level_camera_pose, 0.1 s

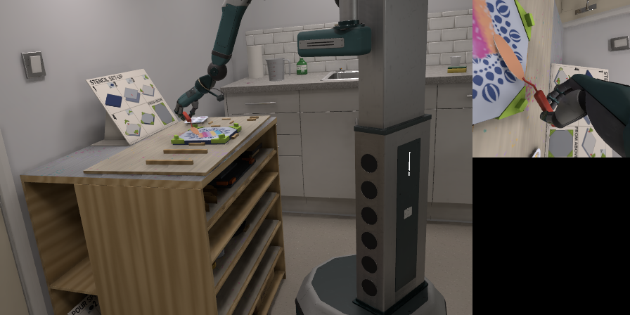R -231 296 1683, -23 79 56, -93 0 -38, 13, tips 16 32 124, 24 60 125, 7 60 125. Base. Camera 1227, -3 28 96, 100 9 0
R442574671477579556407500462013t500500500i500500500m500500500 B500500500

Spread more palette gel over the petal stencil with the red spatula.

R442574663474579556410501457000t502519493i498490496m499491496
